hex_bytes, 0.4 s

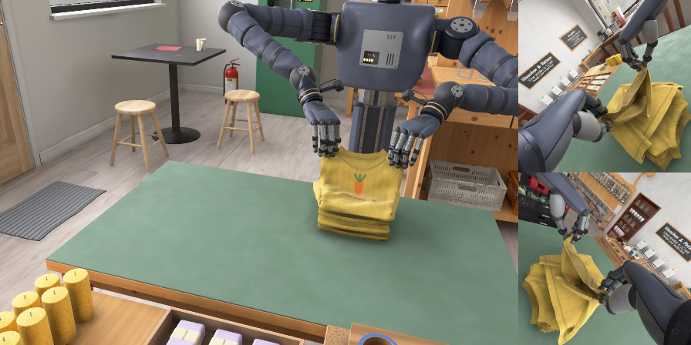R 197 419 1033, 9 96 -25, 34 -27 -90, 0, tips 16 42 122, 21 56 125, 4 55 124, -12 51 121, -27 53 109. L 363 421 986, -25 95 -20, 74 32 60, 1, tips 15 -41 123, 21 -57 126, 4 -56 126, -12 -51 121, -27 -52 109. Base. Camera 583, 1 43 91, 100 -3 0

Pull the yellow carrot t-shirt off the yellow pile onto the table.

74B9267928BE7D28E5FFF8008008008008008008008008008008008008008008007416D078D6D97E477CFFF800800800800800800800800800800800800800800800800800800
